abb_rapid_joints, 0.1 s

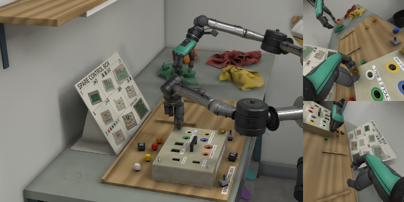R joints 108 39 -76 62 106 -76 -34, 663 -197 185, 0 -1 -100, 54 84 0, 37, tips 15 21 124, 23 72 125, 6 73 125, -10 40 66, -21 39 60. L joints 106 42 -91 76 120 -66 -50, 603 132 90, -1 -1 -100, -20 98 0, 14, tips 20 -33 123, 24 -64 125, 5 -60 124, -10 -43 56, -22 -41 51. Torso joints 169. Base. Camera 162 1782 898, 29 -88 -38, -95 -31 -2
T_ROB_R: MoveAbsJ [107.7,39.4,-75.8,61.9,105.7,-76.3,-34.4], vmax, fine, tool0;
T_ROB_R: g_MoveTo 36.7;
T_ROB_R: Set_thumb [14.9,21.0,124.0];
T_ROB_R: Set_index [23.5,72.5,125.5];
T_ROB_R: Set_middle [6.3,72.8,125.1];
T_ROB_R: Set_ring [-9.8,40.1,65.9];
T_ROB_R: Set_little [-21.4,38.9,59.6];
T_ROB_L: MoveAbsJ [106.5,42.4,-91.2,76.3,120.3,-66.5,-50.2], vmax, fine, tool0;
T_ROB_L: g_MoveTo 14.1;
T_ROB_L: Set_thumb [20.3,-33.2,123.1];
T_ROB_L: Set_index [23.8,-64.4,124.9];
T_ROB_L: Set_middle [4.7,-60.2,123.7];
T_ROB_L: Set_ring [-9.9,-43.3,55.5];
T_ROB_L: Set_little [-21.8,-41.5,50.9];
Set_torso [169.4];
Set_base [0.0,0.0,0.0];

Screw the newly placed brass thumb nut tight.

T_ROB_R: MoveAbsJ [107.6,39.6,-75.8,62.2,105.7,-76.3,-34.4], vmax, fine, tool0;
T_ROB_R: g_MoveTo 36.8;
T_ROB_R: Set_thumb [15.0,20.9,124.0];
T_ROB_R: Set_index [23.4,72.5,125.5];
T_ROB_R: Set_middle [6.3,73.3,125.0];
T_ROB_R: Set_ring [-10.0,40.2,65.7];
T_ROB_R: Set_little [-20.9,39.0,59.1];
T_ROB_L: MoveAbsJ [106.2,41.3,-90.6,74.8,121.0,-68.9,-53.5], vmax, fine, tool0;
T_ROB_L: g_MoveTo 0.6;
T_ROB_L: Set_thumb [9.6,-60.3,111.1];
T_ROB_L: Set_index [21.4,-48.4,119.1];
T_ROB_L: Set_middle [5.7,-51.2,119.7];
T_ROB_L: Set_ring [-9.9,-42.9,55.7];
T_ROB_L: Set_little [-21.4,-41.5,50.9];
Set_base [-0.2,0.0,0.0];
